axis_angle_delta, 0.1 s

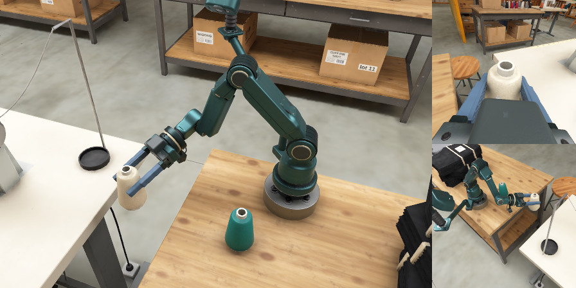R 410 -113 128, 89 29 -35, 30 -95 -1, 53. Camera 446 484 750, -31 -68 -66, -91 41 1

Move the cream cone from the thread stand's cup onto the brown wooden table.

position: -1.7 5.9 0.0; rotation: -0.02 -0.04 1.00 12.5; gripper: 4.3
